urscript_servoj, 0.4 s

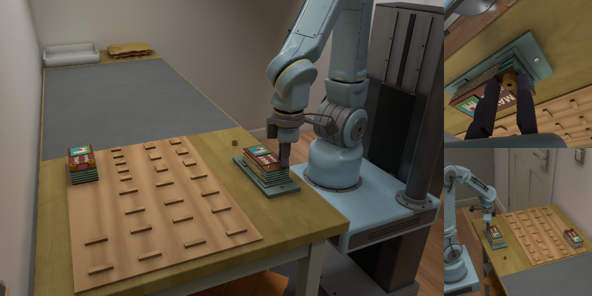R joints -16 -1 11 138 -13 49 35, 311 129 848, 0 0 -100, 36 93 1, 23. Torso joints 334. Camera 714 749 1247, -34 -83 -45, -92 38 -1
servoj([-0.2729, -0.0141, 0.1984, 2.4082, -0.2209, 0.8632, 0.6122])
rq_move(175)
set_torso([0.334])

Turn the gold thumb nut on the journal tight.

servoj([-0.2913, -0.0339, 0.1895, 2.4298, -0.2156, 0.8558, -0.1772])
